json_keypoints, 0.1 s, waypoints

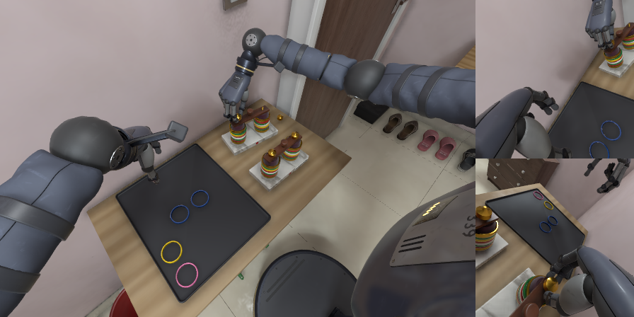R 623 -112 138, 0 0 -100, -17 99 0, 17, tips 15 30 124, 24 63 125, 6 62 125, -10 43 56, -22 42 51. L 540 200 252, 0 0 -100, -90 43 0, 64, tips 15 -7 124, 24 -86 126, 6 -86 126, -10 -40 66, -21 -38 59. Base. Camera 209 222 645, 45 -35 -82, -65 -76 -3
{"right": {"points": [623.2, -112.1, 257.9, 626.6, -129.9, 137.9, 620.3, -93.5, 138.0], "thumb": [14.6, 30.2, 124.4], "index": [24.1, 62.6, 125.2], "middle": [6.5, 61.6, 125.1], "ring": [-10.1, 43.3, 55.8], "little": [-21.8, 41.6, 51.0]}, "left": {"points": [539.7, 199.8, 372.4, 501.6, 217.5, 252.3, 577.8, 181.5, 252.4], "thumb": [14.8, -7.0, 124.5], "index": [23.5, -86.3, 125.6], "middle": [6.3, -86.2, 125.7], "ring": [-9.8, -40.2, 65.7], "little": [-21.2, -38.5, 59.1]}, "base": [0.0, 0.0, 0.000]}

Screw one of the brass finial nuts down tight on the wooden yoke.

{"right": {"points": [623.5, -111.9, 254.8, 625.5, -122.6, 134.7, 621.7, -100.6, 134.8], "thumb": [15.6, 39.7, 122.2], "index": [22.9, 56.8, 123.4], "middle": [6.3, 58.0, 123.9], "ring": [-10.2, 43.6, 55.6], "little": [-21.0, 40.4, 52.3]}, "left": {"points": [539.7, 199.3, 372.2, 501.5, 217.3, 252.3, 577.4, 181.0, 252.2], "thumb": [14.4, -7.3, 124.5], "index": [23.5, -86.5, 125.6], "middle": [6.3, -86.4, 125.8], "ring": [-10.5, -40.9, 64.4], "little": [-20.4, -38.6, 58.3]}}
